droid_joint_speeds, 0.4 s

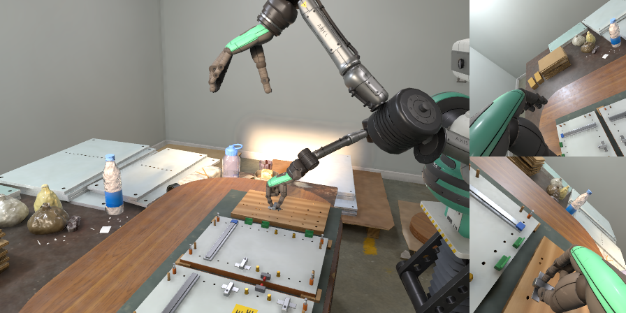R joints 55 62 -75 102 35 -57 66, 517 -286 269, 1 -1 -100, 98 -19 2, 2, tips 15 35 124, 16 58 126, 7 45 63, -10 41 57, -22 41 52. L joints 108 14 -49 50 52 -103 25, 598 142 768, 0 0 -100, -100 0 0, 96, tips 15 12 123, 21 -106 124, 4 -106 125, -13 -107 122, -28 -104 102. Torso joints 409. Base. Camera 484 937 884, 15 -93 -33, -99 -16 2

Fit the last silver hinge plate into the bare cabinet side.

[0.12, -0.31, -0.04, 0.30, -0.12, -0.54, 0.32, 1.00, 0.000, 0.000, 0.000, 0.000, 0.000, 0.000, 0.000, 0.000, 0.000, 0.001, 0.004, -0.003, -0.001, 0.002, -0.002, 0.00, 0.00, 0.00, 0.00, 0.00, 0.00, 0.00, 0.00, 0.000, 0.000, 0.000, 0.000, 0.000, 0.000, 0.000, 0.000, 0.000, 0.000, 0.000, 0.000, 0.000, 0.000, 0.000, 0.000, 0.000, 0.000, 0.000]
